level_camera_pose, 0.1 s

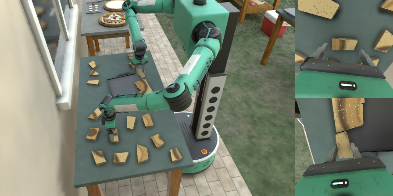R -61 981 1365, 0 100 0, -90 0 -44, 46. L -201 989 812, 0 100 0, 11 0 -99, 105. Base. Camera 1039, -1 67 74, 100 1 0
R485745591500600500410500456046 L450747453500600500511500401105 B500500500

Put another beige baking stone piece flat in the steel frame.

R484745592500600500410500456036
